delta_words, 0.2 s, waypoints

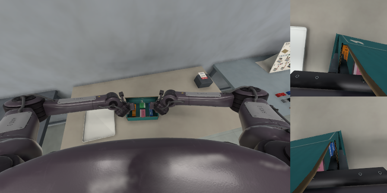R 84 656 327, -2 86 51, 100 5 -6, 2. L -127 658 317, -3 86 50, 99 -5 15, 2. Base. Camera 790, 0 85 52, 100 0 0

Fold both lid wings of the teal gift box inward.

R right 2 down 12 near 7 tipaway 8 ccw 2 tipright 1 close 2 L down 11 near 7 tipaway 8 cw 2 tipleft 2 close 2 B500500500
